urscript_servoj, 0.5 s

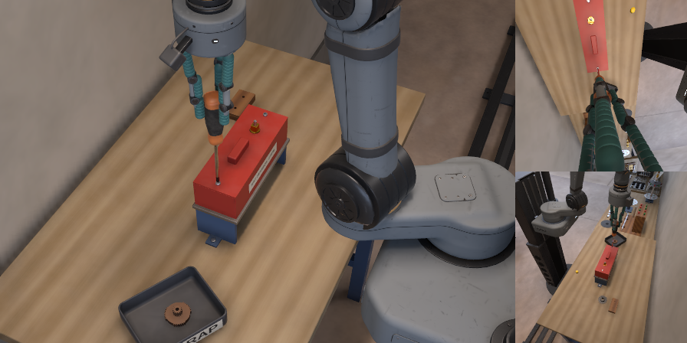R joints -28 45 2 105 -25 86 13, 469 -11 314, 1 0 -100, -82 -58 0, 31. Torso joints 803. Base. Camera 70 694 1059, 28 -61 -74, -91 -42 0
servoj([-0.4822, 0.7825, 0.0426, 1.8330, -0.4344, 1.4956, 0.2232])
rq_move(194)
set_torso([0.803])
set_base([0.000, 0.000, 0.0000])

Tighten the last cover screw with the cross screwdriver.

servoj([-0.3455, 0.5946, 0.0027, 1.8853, -0.4257, 1.4842, -0.9020])
rq_move(216)
set_base([0.000, 0.000, 0.0001])
